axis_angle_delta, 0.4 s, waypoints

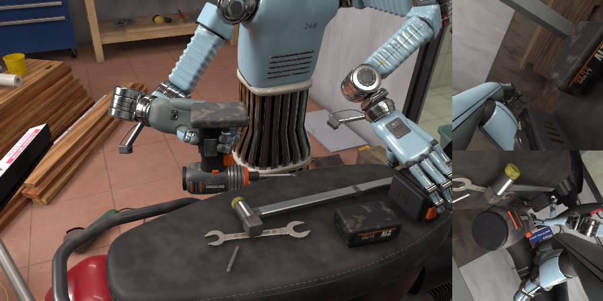R 558 -416 215, 93 -18 33, 26 94 -23, 34, tips 18 65 128, 24 116 127, 7 116 127, -11 117 122, -26 115 106. L 657 13 68, 0 42 -91, -100 1 0, 108, tips 16 -10 120, 25 -170 118, 6 -170 118, -11 -171 113, -28 -167 91. Camera 1140 -594 598, -78 29 -55, 35 94 0

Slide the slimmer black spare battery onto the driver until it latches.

right position: 0.0 0.0 0.2; rotation: 0.98 0.18 0.00 0.3; gripper: 2.0; thumb: 0.0 1.0 -0.2; index: -0.1 -1.1 -0.2; middle: 0.0 -0.5 -0.1; ring: 0.0 -0.3 0.0; little: -0.1 -0.2 0.0
left position: 0.9 -5.8 3.7; rotation: -0.96 0.06 -0.28 8.2; thumb: 0.0 0.2 -0.1; index: 0.0 -0.1 -0.1; middle: 0.0 0.0 0.1; ring: 0.0 0.0 0.0; little: 0.0 0.0 0.0
